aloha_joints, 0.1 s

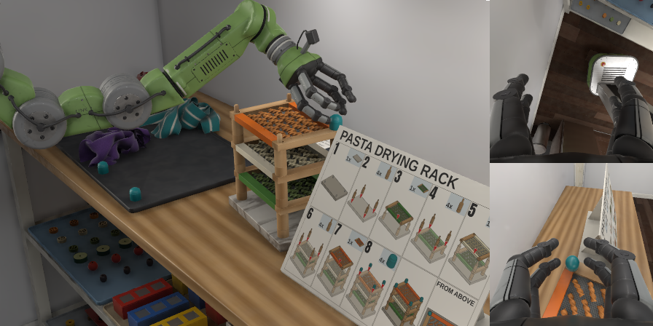R joints 36 36 44 41 103 104 -75, 509 -729 275, -7 -82 -57, -100 9 0, 37, tips 18 -26 147, 18 27 147, -18 29 148, -18 -26 147. L joints 56 -51 91 78 107 163 141, 245 436 69, 0 0 -100, 0 -100 0, 126, tips 18 74 147, 18 -74 147, -18 -74 147, -18 74 147. Torso joints 695. Base. Camera -744 -1438 803, 73 55 -41, 58 -81 -5
[0.969, -0.899, 1.593, 1.362, 1.862, 2.844, 2.464, 1.00, 0.018, 0.074, 0.147, 0.018, -0.074, 0.147, -0.018, -0.074, 0.147, -0.018, 0.074, 0.147, 0.630, 0.635, 0.769, 0.708, 1.790, 1.812, -1.308, 0.30, 0.018, -0.026, 0.147, 0.018, 0.027, 0.147, -0.018, 0.029, 0.148, -0.018, -0.026, 0.147, 0.695, 0.000, 0.000, 0.000]

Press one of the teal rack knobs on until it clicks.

[0.967, -0.896, 1.590, 1.361, 1.862, 2.844, 2.466, 1.00, 0.018, 0.074, 0.147, 0.018, -0.074, 0.147, -0.018, -0.074, 0.147, -0.018, 0.074, 0.147, 0.630, 0.632, 0.755, 0.708, 1.792, 1.800, -1.290, 0.29, 0.018, -0.026, 0.147, 0.018, 0.027, 0.147, -0.018, 0.026, 0.147, -0.018, -0.026, 0.147, 0.695, 0.000, 0.000, 0.000]
